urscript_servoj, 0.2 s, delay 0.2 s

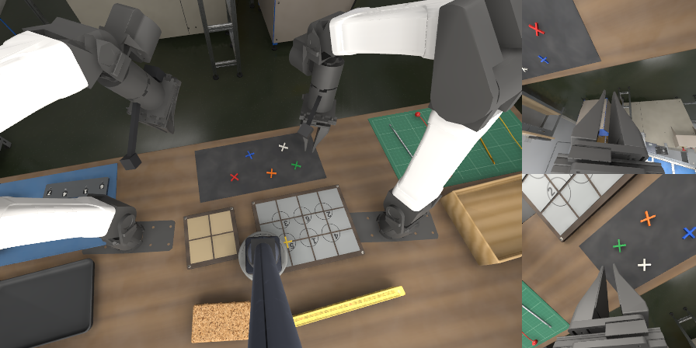R joints 30 14 107 69 81 46, 247 -125 57, -24 4 -97, 29 96 -3, 15. L joints 25 -21 124 54 91 5, 270 202 113, 36 -15 -92, 34 94 -1, 13. Camera -78 7 571, 45 -2 -89, -4 -100 0
servoj([0.5258, 0.2460, 1.8755, 1.2116, 1.4182, 0.8052]) # right
rq_move(204) # right
servoj([0.4360, -0.3696, 2.1633, 0.9461, 1.5919, 0.0842]) # left
rq_move(212) # left

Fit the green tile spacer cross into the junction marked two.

servoj([0.5899, 0.2460, 1.9361, 1.1098, 1.3996, 0.9080]) # right
servoj([0.4359, -0.3696, 2.1636, 0.9442, 1.5919, 0.0729]) # left
